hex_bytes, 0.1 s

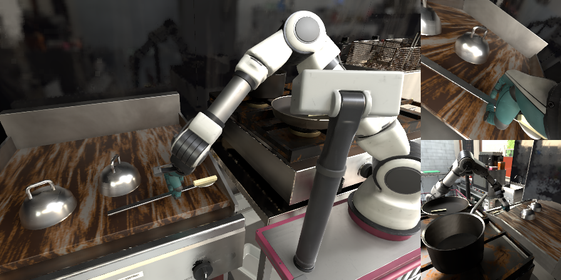R -120 478 550, -3 100 -6, -46 4 89, 6, tips 18 32 107, 18 60 108, 6 45 63, -10 43 56. Camera 497, 0 46 89, 100 1 0

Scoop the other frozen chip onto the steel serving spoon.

8078027A0800800800FFF800800800800800800800800800800800800
